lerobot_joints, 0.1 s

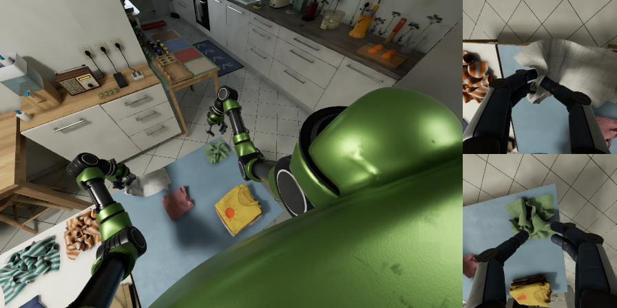R joints 17 27 87 44 -114 100, 602 -303 966, 0 0 -100, -13 -99 0, 35, tips 0 -27 146, 12 25 147, -12 25 147. L joints 4 27 79 30 -106 91, 628 230 903, 3 20 -98, -6 -98 -20, 0, tips 0 7 143, 12 -8 145, -12 -9 145. Torso joints 658. Base. Camera 92 -40 1649, 43 -30 -85, -58 -82 0
{"right_j1.pos": 16.7, "right_j2.pos": 27.1, "right_j3.pos": 87.4, "right_j4.pos": 44.4, "right_j5.pos": -114.1, "right_j6.pos": 99.8, "right_grip.pos": 28, "right_thumb_x.pos": 0.0, "right_thumb_y.pos": -26.7, "right_thumb_z.pos": 145.5, "right_index_x.pos": 11.5, "right_index_y.pos": 25.2, "right_index_z.pos": 146.9, "right_middle_x.pos": -11.5, "right_middle_y.pos": 25.3, "right_middle_z.pos": 147.1, "left_j1.pos": 3.6, "left_j2.pos": 26.9, "left_j3.pos": 78.5, "left_j4.pos": 29.8, "left_j5.pos": -106.2, "left_j6.pos": 90.7, "left_grip.pos": 0, "left_thumb_x.pos": 0.0, "left_thumb_y.pos": 7.4, "left_thumb_z.pos": 142.6, "left_index_x.pos": 11.5, "left_index_y.pos": -8.1, "left_index_z.pos": 144.8, "left_middle_x.pos": -11.5, "left_middle_y.pos": -8.6, "left_middle_z.pos": 144.7, "t1.pos": 657.8, "forward.pos": 0.0, "left.pos": 0.0, "turn_left.pos": 0.0}

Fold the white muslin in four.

{"right_j1.pos": 16.7, "right_j2.pos": 27.1, "right_j3.pos": 87.4, "right_j4.pos": 44.4, "right_j5.pos": -114.1, "right_j6.pos": 99.8, "right_grip.pos": 28, "right_thumb_x.pos": 0.0, "right_thumb_y.pos": -26.4, "right_thumb_z.pos": 145.4, "right_index_x.pos": 11.5, "right_index_y.pos": 24.9, "right_index_z.pos": 146.8, "right_middle_x.pos": -11.5, "right_middle_y.pos": 24.5, "right_middle_z.pos": 147.0, "left_j1.pos": -0.3, "left_j2.pos": 26.4, "left_j3.pos": 81.3, "left_j4.pos": 24.6, "left_j5.pos": -106.8, "left_j6.pos": 93.2, "left_grip.pos": 0, "left_thumb_x.pos": 0.0, "left_thumb_y.pos": 2.5, "left_thumb_z.pos": 140.6, "left_index_x.pos": 11.5, "left_index_y.pos": -4.8, "left_index_z.pos": 143.4, "left_middle_x.pos": -11.5, "left_middle_y.pos": -4.9, "left_middle_z.pos": 143.4, "t1.pos": 657.8, "forward.pos": 0.0, "left.pos": 0.0, "turn_left.pos": 0.0}
